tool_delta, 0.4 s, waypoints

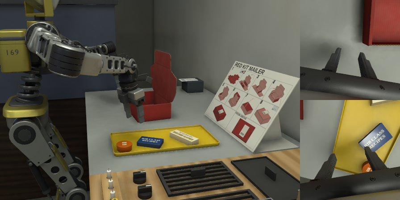R -61 371 1023, 13 98 12, 67 0 -74, 68. L -172 351 1489, 23 97 3, 10 0 -99, 42. Base. Camera 465, 0 28 96, 100 1 0

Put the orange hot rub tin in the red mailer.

R411548491503500484503 L500500500500500500500
